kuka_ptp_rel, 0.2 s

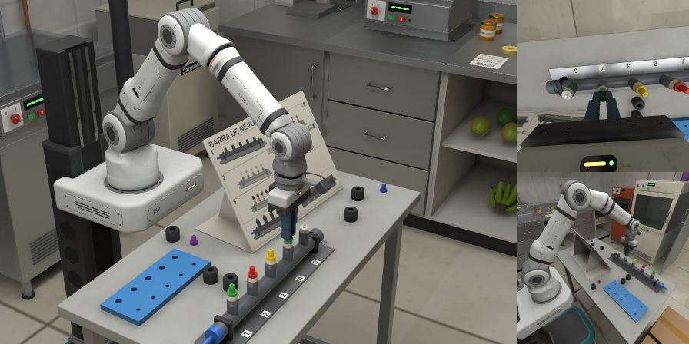R joints 12 33 90 0 57 -12, 627 -121 122, -1 0 -100, 0 -100 0, 11. Torso joints 495. Camera 1303 -1326 987, -47 75 -46, 85 53 -1

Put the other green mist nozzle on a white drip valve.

PTP_REL {A1 0.00, A2 0.36, A3 0.17, A4 0.00, A5 -0.52, A6 0.00}
GRIP(7.5)
